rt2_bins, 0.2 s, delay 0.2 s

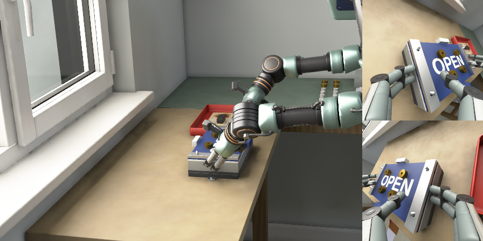R 410 -118 60, 46 60 -66, 35 -80 -49, 49, tips 0 -44 145, 12 22 144, -12 23 144. L 410 126 61, 47 -60 -65, -34 -80 49, 50, tips 0 44 146, 12 -22 144, -12 -22 144. Base. Camera 65 1617 664, 27 -91 -31, -96 -27 -5

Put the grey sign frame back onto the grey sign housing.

0 126 129 153 128 131 127 130 128 128 128 128 138 130 128 139 129 125 127 153 128 130 127 132 128 128 128 128 116 129 128 121 129 128 128 128
